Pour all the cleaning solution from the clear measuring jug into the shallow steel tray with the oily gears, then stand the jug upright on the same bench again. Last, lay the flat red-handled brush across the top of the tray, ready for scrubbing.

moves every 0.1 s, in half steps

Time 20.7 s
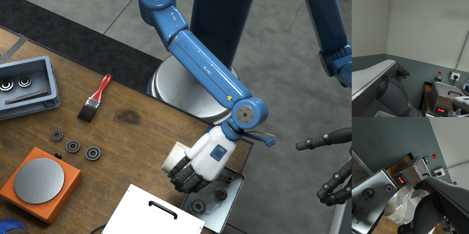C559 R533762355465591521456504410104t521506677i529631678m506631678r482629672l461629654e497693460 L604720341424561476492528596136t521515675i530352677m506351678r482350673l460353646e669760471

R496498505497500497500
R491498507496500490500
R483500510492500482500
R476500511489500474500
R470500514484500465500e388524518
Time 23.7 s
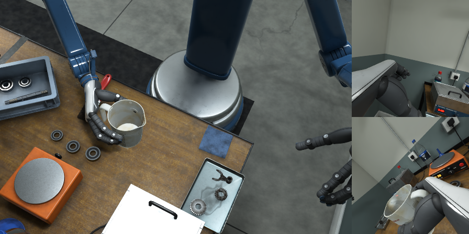C559 R477772399590521461461500408104t521506677i530631678m506631678r482629672l461630654e393717542 L604720341424561476492528596136t521515675i530352677m506351678r482350673l460353646e669760471

R501500503
hold
Rt502532498i500483501m500490499r500494501
R498500504t501511501i500494501m500497500r500498500
Rt499500500i500501500m500501500r500501500
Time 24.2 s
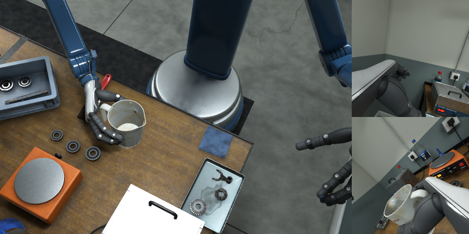C559 R477772399590521461461500408106t522505677i530631678m506631678r482629673l461630654e393717542 L604720341424561476492528596136t521515675i530352677m506351678r482350673l460353646e669760471

Rt499500500l500501500
Rt500501500i500501500m500501500r500501500
Rt501500500i500501500m500501500r500501500l500502500
Rt501498500i500503500m500503500r500503500l500503499
R498500504t501492500i500507500m500507500r500507500l500506498
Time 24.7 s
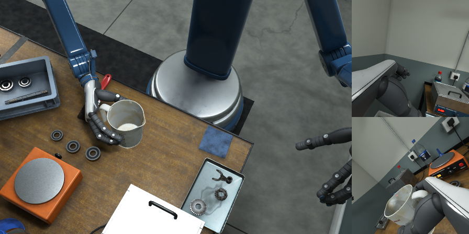C559 R477772399590521461461500408111t521502677i530635678m506634678r482632672l461632653e393717542 L604720341424561476492528596136t521515675i530352677m506351678r482350673l460353646e669760471

R494500504t501489500i500509500m500509500r500510500l500510496
R483494510t500489500i500510499m500510500r500511500l500511495
R470482515t500491499i500507499m500509500r500510500l500509495
R461462521503500503500t500494498r500508500l500506497
R459440520505500509500
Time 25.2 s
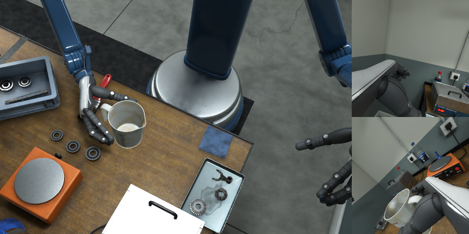C559 R471768401590522461460500408136t521486676i530649677m506648678r482648673l461643648e390712545 L604720341424561476492528596136t521515675i530352677m506351678r482350673l460353646e669760471

R470414515506500516500
R483396510507498520500t500499500
R493392506509498521500
R497402503509498521500
R501428503506498516500
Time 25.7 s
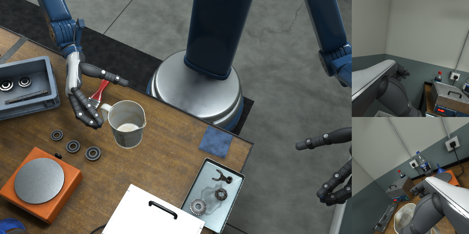C559 R466744404584539464460500408136t521484675i530648677m506649678r482650673l461646647e383696553 L604720341424561476492528596136t521515675i530352677m506351678r482350673l460353646e669760471

R501450503502498510500
R505478504
hold
R503500503500500500500
hold
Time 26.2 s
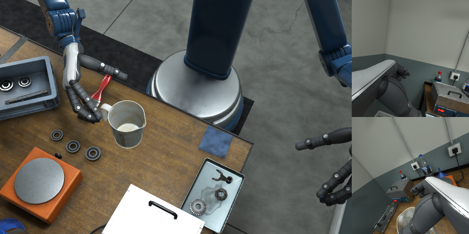C559 R465738404583544465461500408136t521484675i530648677m506649678r482650673l461646647e382690553 L604720341424561476492528596136t521515675i530352677m506351678r482350673l460353646e669760471

hold
R503502503
hold
hold
hold
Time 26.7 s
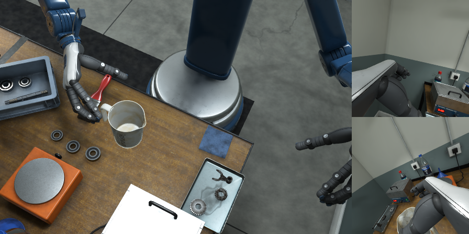C559 R465738404583544465461500408136t521484675i530648677m506649678r482650673l461646647e382690553 L604720341424561476492528596136t521515675i530352677m506351678r482350673l460353646e669760471

Ri499500500m500491500r500498500
Ri496500500m500463493r500472500l500490505
Ri493500499m501429466r501428481l504452507
Ri493500499m503430436r503415438l509416478
Rm503460446r503447428l509427437
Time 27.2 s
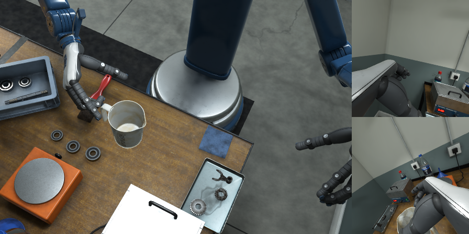C559 R466738404583544465461500408105t521484675i523648676m507574640r484572646l467588650e382690553 L604720341424561476492528596136t521515675i530352677m506351678r482350673l460353646e669760471

Rr502484453l502468437
Rm500497490r501499486l500499467
Rm500499492r501500497l501501493
Rr500501494l501500496
Rr500500497l501500497
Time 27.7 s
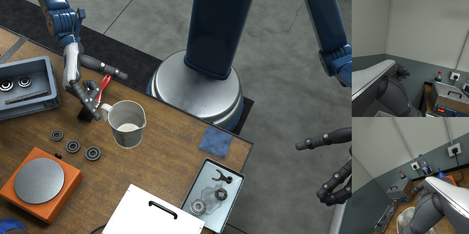C559 R465738404583544465461500408099t521485675i521648676m508562606r486557597l470555588e382690553 L604720341424561476492528596136t521515675i530352677m506351678r482350673l460353646e669760471

R502502505t500508501i500490502r500500497l500501497
R500506511502506501500t500511501i500487502
R493512517504512502500t500512501i500486501
R486518522506520502500t500510500i500489500
R482520527507526503500t500510500i500490500e511566541
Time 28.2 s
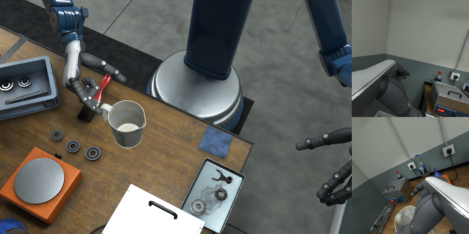C559 R464740406579546460454502411076t521499677i521631678m508562605r486557594l469556585e383701559 L604720341424561476492528596136t521515675i530352677m506351678r482350673l460353646e669760471

R479526535509534504500t500511500i500490500e513560542
R477530540511540505500t500511500i500490500
R477534545513544505500t500511500i500495500
R477536545515548506500t500504500i500496500
R479538541515548506500t500504500e523558501
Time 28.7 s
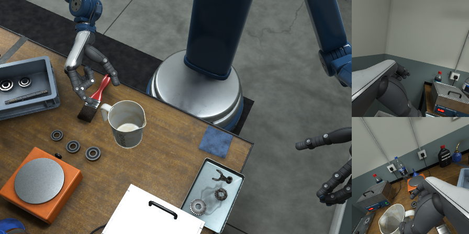C559 R456748415558555440425508435054t521515676i521618678m508562605r486557594l469556585e387715569 L604720341424561476492528596136t521515675i530352677m506351678r482350673l460353646e669760471

R481542540514548508500t500504500i500494500r500501499l501500499e525556487
R484544539514548508500t501514499i501485499m500500496r500501496l501501497e527552472
R487542536515548506500t500501500i500499500m501500500r500501500l501500500e530550459 L501500503
R490546535517548507500t500496500i500506500m500500502r500500501e535554447
R492548534517548507500l500499502e541556439
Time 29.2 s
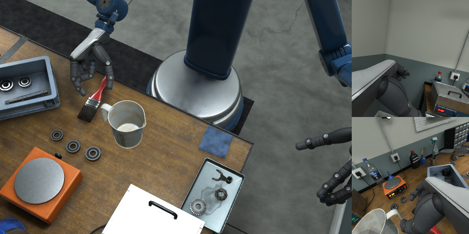C559 R449758424525566429404509474047t522520676i522613678m509562605r486557593l470556584e394729563 L604720341424561476492528596136t521515675i530352677m506351678r482350673l460353646e669760471

R493550532517548507500m500500501e546558432
R494550530517548507500e554558429
R495548526516546509500e555554430
R499544523514542508500e551544435
R499532517511530505500
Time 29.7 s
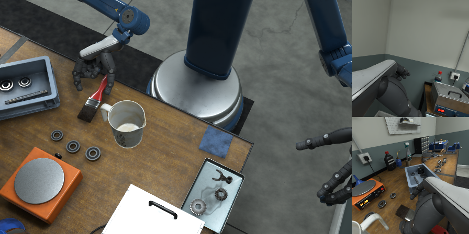C559 R445771432493575434401504516051t522517676i522616678m509562606r486557594l470555585e406742549 L605720341424561476492528596136t521515675i530352677m506351678r482350673l460353646e669760471

R500520511507518503500 L498500504
R503510503506510502500e542542487
R506510502504510502500e577584508
R501514507504510502500e608610526
R501516507503512503500e637620531
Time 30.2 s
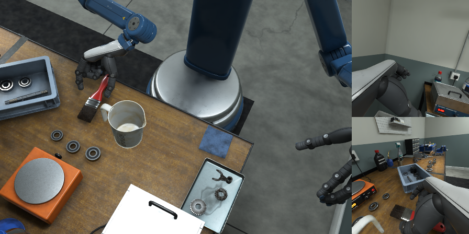C559 R445774433485578440404502527051t522517676i522616678m509562606r486557594l470555585e421758549 L604720341424561476492528596136t521515675i530352677m506351678r482350673l460353646e669760471

R497516512503512503500e639604530
R497514512e590560518
R497508507498504504500e532520507
Re506504496 L498500504
hold
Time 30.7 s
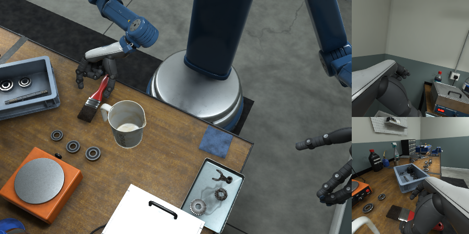C559 R444776435480579442405500533051t522517676i522616678m509562606r486557594l470555585e440772554 L604720341424561476492528596136t521515675i530352677m506351678r482350673l460353646e669760471

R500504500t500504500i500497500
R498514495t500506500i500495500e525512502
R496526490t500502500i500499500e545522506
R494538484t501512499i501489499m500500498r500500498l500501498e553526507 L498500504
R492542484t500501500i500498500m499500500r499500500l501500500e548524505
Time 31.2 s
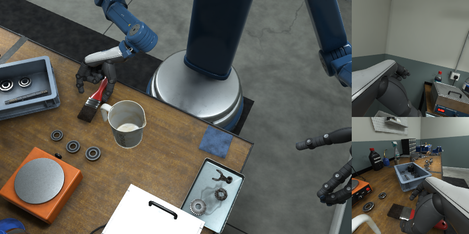C559 R443781432480579442405501533042t522523676i522611678m509562605r486557593l470556584e447776555 L605720341424561476492528596136t521515675i530352677m506351678r482350673l460353646e669760471

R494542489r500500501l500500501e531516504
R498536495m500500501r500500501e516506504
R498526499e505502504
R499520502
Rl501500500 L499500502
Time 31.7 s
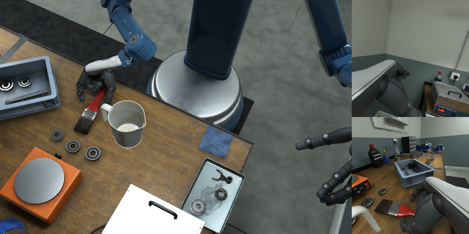C559 R443789430480579442406500533043t522522676i522610678m509562606r486557594l469555585e451779557 L604720341424561476492528596136t521515675i530352677m506351678r482350673l460353646e669760471

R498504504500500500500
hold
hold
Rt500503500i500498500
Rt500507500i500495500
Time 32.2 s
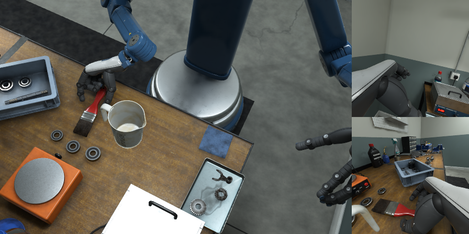C559 R443789430480579442406500533042t522523676i522610678m509562606r486557594l470556585e451779558 L604720341424561476492528596136t521515675i530352677m506351678r482350673l460353646e669760471

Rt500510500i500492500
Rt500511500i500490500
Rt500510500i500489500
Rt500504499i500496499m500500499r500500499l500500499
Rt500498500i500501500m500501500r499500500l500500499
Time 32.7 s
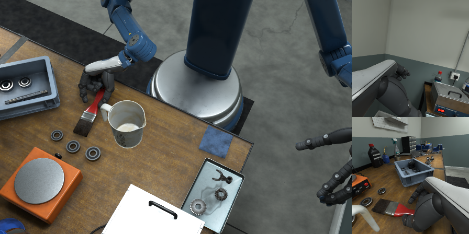C559 R443789430480579442406500533021t522537676i522597678m509562605r486557594l470555585e451779558 L604720341424561476492528596136t521515675i530352677m506351678r482350673l460353646e669760471

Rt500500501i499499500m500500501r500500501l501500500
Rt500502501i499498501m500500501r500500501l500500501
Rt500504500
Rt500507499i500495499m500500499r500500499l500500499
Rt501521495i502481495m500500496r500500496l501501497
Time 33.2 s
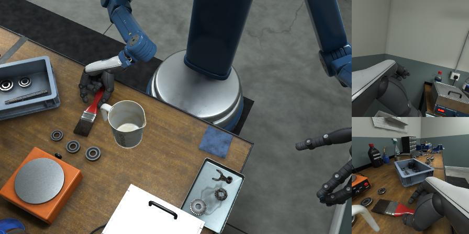C559 R443789430480579442406500533018t522539677i522596678m509562606r486557594l469555585e451779558 L604720341424561476492528596136t521515675i530352677m506351678r482350673l460353646e669760471

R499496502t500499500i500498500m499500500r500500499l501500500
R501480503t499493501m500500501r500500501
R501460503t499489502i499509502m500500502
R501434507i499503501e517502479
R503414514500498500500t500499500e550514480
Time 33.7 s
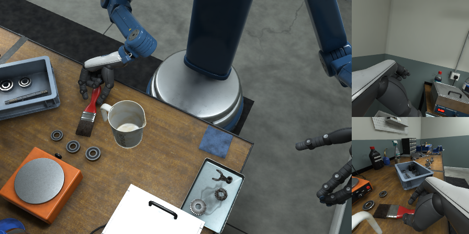C559 R443781430480579442405500533018t521539676i522594678m509562605r486557594l470555585e453779555 L604720341424561476492528596136t521515675i530352677m506351678r482350673l460353646e669760471

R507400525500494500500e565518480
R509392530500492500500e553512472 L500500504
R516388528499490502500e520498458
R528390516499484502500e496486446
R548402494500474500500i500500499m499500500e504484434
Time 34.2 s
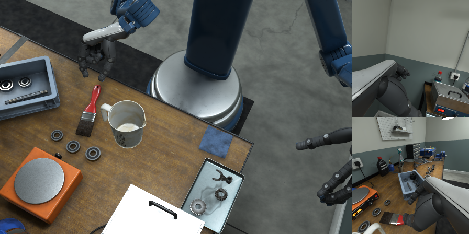C559 R447753436486579440403500524018t521539676i521594679m509562605r486557594l470555585e461780547 L605720341424561476492528596136t521515675i530352677m506351678r482350673l460353646e669760471

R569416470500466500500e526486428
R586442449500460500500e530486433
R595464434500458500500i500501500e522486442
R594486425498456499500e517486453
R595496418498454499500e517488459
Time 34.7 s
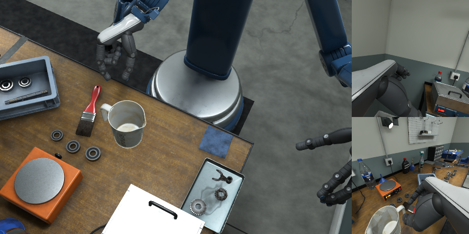C559 R470738422506579440401500489018t521539676i522594678m508562605r486557594l470555585e467776531 L605720341424561476492528596136t521515675i530352677m506351678r482350673l460353646e669760471

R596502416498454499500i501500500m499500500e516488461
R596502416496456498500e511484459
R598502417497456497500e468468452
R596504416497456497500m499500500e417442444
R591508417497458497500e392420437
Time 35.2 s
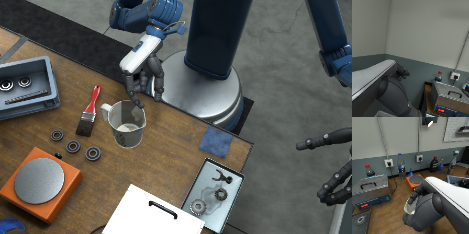C559 R497738400529580447412499452018t521539676i523594678m507562606r486557594l470555585e462768518 L605720341424561476492528596136t521515675i530352677m506351678r482350673l460353646e669760471

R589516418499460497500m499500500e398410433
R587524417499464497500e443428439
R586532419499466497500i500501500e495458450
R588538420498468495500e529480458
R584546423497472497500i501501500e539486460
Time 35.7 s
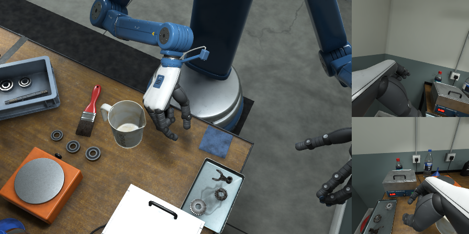C559 R522745378544580459432500427018t521539676i524594678m507562606r486557594l470555585e453753503 L604720341424561476492528596136t521515675i530352677m506351678r482350673l460353646e669760471

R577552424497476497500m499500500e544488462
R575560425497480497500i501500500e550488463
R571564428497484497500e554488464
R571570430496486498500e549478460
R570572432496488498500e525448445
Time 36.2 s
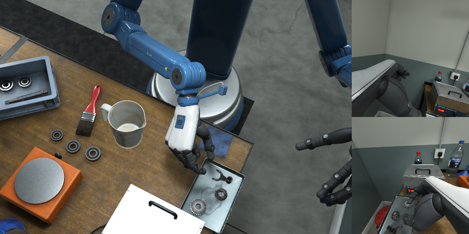C559 R543760358552579469448501415018t521539676i526594678m506562606r486557594l470555585e465748492 L604720341424561476492528596136t521515675i530352677m506351678r482350673l460353646e669760471

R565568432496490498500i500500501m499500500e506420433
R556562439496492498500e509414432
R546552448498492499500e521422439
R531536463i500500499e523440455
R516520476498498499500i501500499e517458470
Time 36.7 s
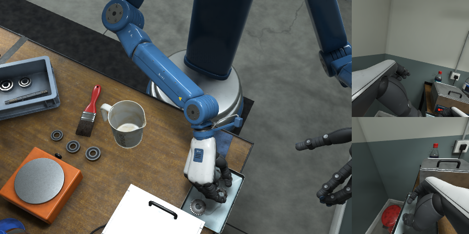C559 R559775343555579473456501410018t521539676i526594678m505562605r486557594l470555585e469729477 L604721340424561476492528596136t521515675i530352677m506351678r482350673l460353646e669760471

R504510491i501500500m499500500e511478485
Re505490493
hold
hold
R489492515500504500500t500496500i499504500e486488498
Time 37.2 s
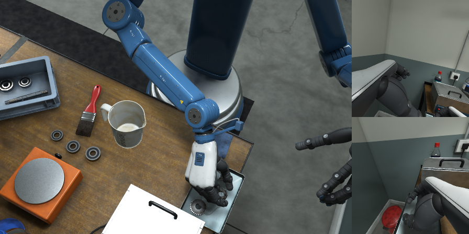C559 R560777341555579473456500410018t521539676i528594678m504562605r486557594l470555585e469726475 L604720341424561476492528596136t521515675i530352677m506351678r482350673l460353646e669760471

R478482527500506500500t500492501i499508500e462484503
R461466547500508500500t500490500i499511499m499500500e445498518
R450458563500512500500t500489500i502511500e434510529
R439446579500516500500t500492500i502508500e424510537
R431440586500518500500e418504540
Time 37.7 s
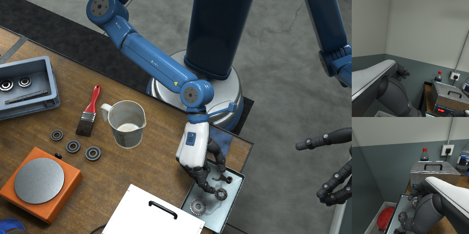C559 R549767354552579466447499415039t521525677i529609678m504562605r486557594l470555585e453727481 L604720341424561476492528596136t521515675i530352677m506351678r482350673l460353646e669760471

R426438588503518499500i499502500e420498540
R425440590503518499500i497500500e425496540
R423444591503518499500e428496543
R418450592502520501500i497500500e434494544
R415456590504522502500e438494545
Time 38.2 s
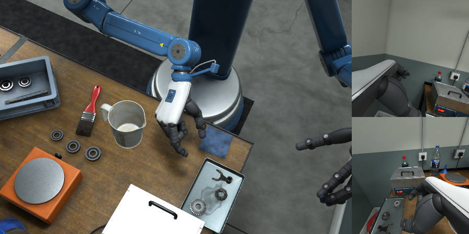C559 R528752376545578457432499427042t521523677i526611678m504562605r486557594l470555585e433728494 L604720341424561476492528596136t521515675i530352677m506351678r482350673l460353646e669760471

R411460588504524500500m501500500e439494546
R406468589504526500500i498499500e441496549
R405474588502526501500i497499500e443498552
R402480585502528501500i499499500e449498555
R398488583502530501500i498499500e450498557
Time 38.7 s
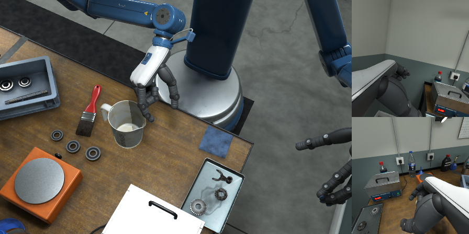C559 R503743398534578447416500445042t521523677i524612678m505561605r486557594l470555585e418728508 L604720341424561476492528596136t521515675i530352677m506351678r482350673l460353646e669760471

R396494582502530501500m501501501e453500561
R395500580504530502500e454500563
R394506577504532502500i498498500e458500565
R393510574502534501500e461500566
R393522570502534501500e465504568
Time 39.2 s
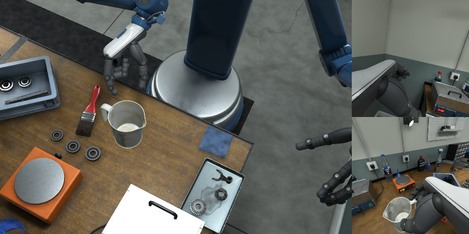C559 R475743418519578440404500471043t521523677i522612678m506561605r486557594l470555585e406728527 L604720341424561476492528596136t521515675i530352677m506351678r482350673l460353646e669760471

R396538563502534501500e470504566
R401556550502534501500
R411572536501532503500m501501501
R423590522501530503500e503526540
R436600508501528503500e509528525
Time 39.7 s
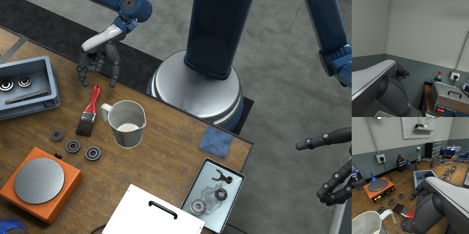C559 R451758428501578438400501498042t521523677i522612678m507561605r486557594l470555585e401733543 L604720341424561476492528596136t521515675i530352677m506351678r482350673l460353646e669760471

R451598497502524501500e517530511
R466588492502518501500e521530502
R479568493499512502500e518524499
R486546496499508502500m501500500
R492524499
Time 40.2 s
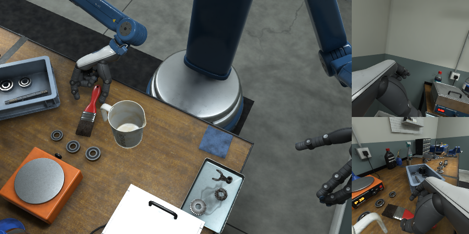C559 R442777426492579439401500513042t521523677i522612678m507562605r486557594l470555585e405739545 L604720341424561476492528596136t521515675i530352677m506351678r482350673l460353646e669760471

hold
hold
Rm501500501
R500502500
R499512491
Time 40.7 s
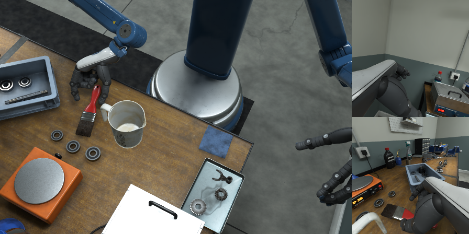C559 R441778426492579439401500513042t521523677i521610678m509561606r486557594l470555585e405739545 L604720341424561476492528596136t521515675i530352677m506351678r482350673l460353646e669760471

R498524480
R496534468
R493538465
R495538470e514506478
R496534479
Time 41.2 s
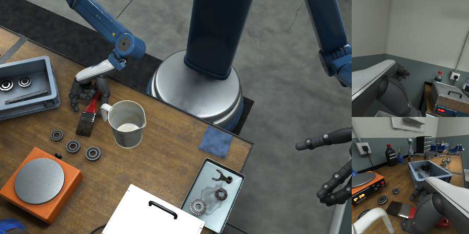C559 R441787418492579439401500513042t521523677i521610678m509561606r486557594l470555585e409742541 L604720341424561476492528596136t521515675i530352677m506351678r482350673l460353646e669760471

R496526488
R499520493
R499512497
Rt499499500
hold
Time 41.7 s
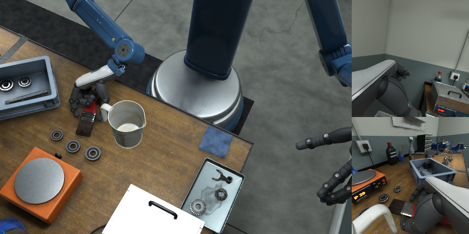C559 R440790415492578438401500513041t523524677i521610678m509561606r486557594l470555585e410743540 L605720341424561476492528596136t521515675i530352677m506351678r482350673l460353646e669760471

Rt498498500
R499510502t498502500i500498500
Rt499506500i500494500
Rt499509500i500491500
Rt499512500i500488500
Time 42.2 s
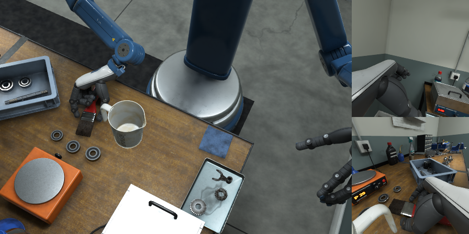C559 R440790415492578438401500513036t523527677i522607679m509561606r486557594l470555585e410743540 L605720341424561476492528596136t521515675i530352677m506351678r482350673l460353646e669760471

Rt498512500i500487500
Rt498505499i500493499m500500499r500500499l500500499
Rt499510498i501488497m500500496r500500496l500500496
Rt499514496i502484495m500499495l501500496
R498506504i501485497m500500495r500500496l501501496
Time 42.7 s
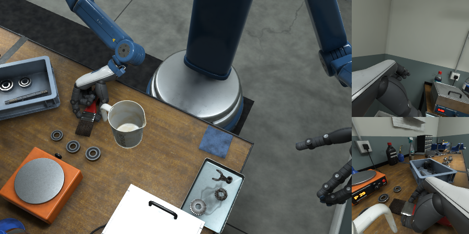C559 R440790415492578438401500513026t524533677i522600678m509561602r486557590l470556581e410743540 L605720341424561476492528596136t521515675i530352677m506351678r482350673l460353646e669760471

R498496506t498515497i501485497m500500495r500500496l501501496
R499482508m500500495r500500496
R501466513t499516497m500500496r500501496l500501497e491486496
R503456519t501516497m500500496r500501496l500501497e486482498
R504454528t502516497m500500496r500501496l500501497e486484503
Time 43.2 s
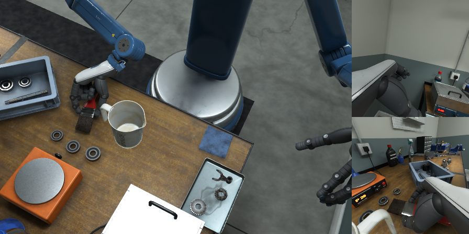C559 R441784417492579439401500513026t521533676i522600678m509561595r486557584l470557576e408741540 L604720341424561476492528596136t521515675i530352677m506351678r482350673l460353646e669760471

R504456532m500501496r499501497l500501497e486486507
R502466527
R501476518m500502498r499502498l500501498
R500490511
R500496504
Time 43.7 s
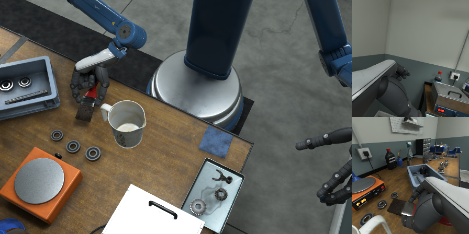C559 R441776423492579439401500513027t522533677i522600678m509563590r485559580l469559572e405739542 L604720341424561476492528596136t521515675i530352677m506351678r482350673l460353646e669760471

Rt502516497m500501499r500502499
hold
R498498504
R500484506
R501464509
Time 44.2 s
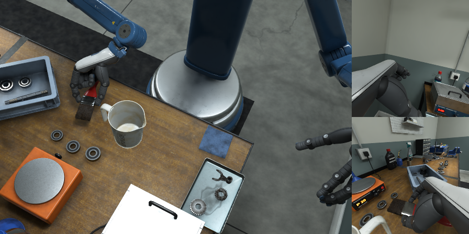C559 R441775423492579439401500513028t522533677i522600678m509564589r486561579l469559572e405739542 L604720341424561476492528596136t521515675i530352677m506351678r482350673l460353646e669760471

R501436513500496500500e485474494
R505416513501494498500e479464489
R516400509501490498500e480460481
R533396499500484500500e487462469
R553402483502476501500e495464455
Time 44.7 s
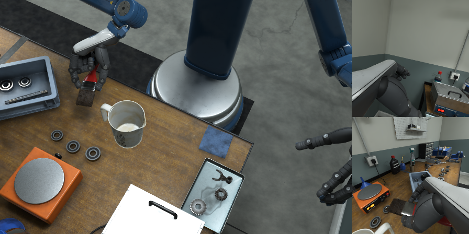C559 R445752425496579438400500506028t522533677i522600678m509564589r486561579l469559572e401731539 L604720341424561476492528596136t521515675i530352677m506351678r482350673l460353646e669760471

R570416467500472500500e507470442
R584440450500468500500e516478435
R593462439500466500500e523486434
R598482432499464497500e528492438
R599494429499464497500e531494441
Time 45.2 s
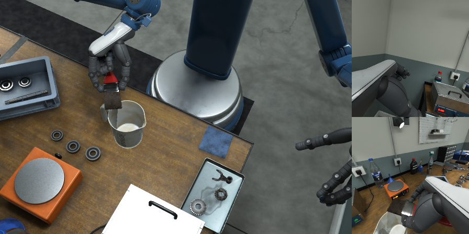C559 R468738411514579441403500477028t522533677i522600678m509564589r486561579l469559572e406725522 L604720341424561476492528596136t521515675i530352677m506351678r482350673l460353646e669760471

R599498429498464499500e535496443
R599498429498464499500e537496444
R599500429498464499500e536494446
R598500426497464497500e538492446
R598502426497464497500t503516497e542492446
